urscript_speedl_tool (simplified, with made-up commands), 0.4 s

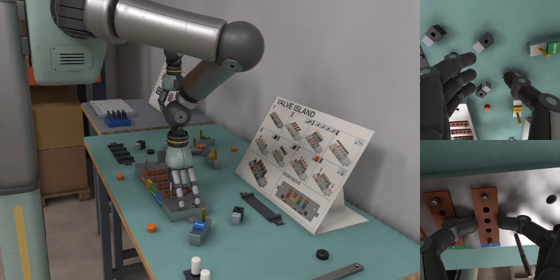R -75 500 995, 1 100 -1, 43 -1 -90, 22, tips 0 -23 129, 23 92 137, 0 16 130, -23 91 137. L -129 380 1454, 0 100 0, 96 0 27, 35, tips 0 27 145, 23 -26 147, 0 -25 147, -23 -26 147. Base. Camera 534, 1 32 95, 100 -4 0

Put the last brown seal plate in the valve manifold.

right: speedl(in_tool([0.000, 0.000, 0.000, 0.00, 0.00, 0.00]), a=5)
right: rq_move(214)
right: set_thumb([0.000, -0.006, 0.002])
right: set_index([0.000, 0.000, 0.000])
right: set_middle([0.000, 0.010, 0.005])
right: set_ring([0.000, 0.000, 0.000])
left: speedl(in_tool([0.000, 0.000, 0.000, 0.00, 0.00, 0.00]), a=5)
left: rq_move(184)
left: set_thumb([0.000, 0.000, 0.000])
left: set_index([0.000, 0.000, 0.000])
left: set_middle([0.000, 0.000, 0.000])
left: set_ring([0.000, 0.000, 0.000])
set_base([0.000, 0.000, 0.000])
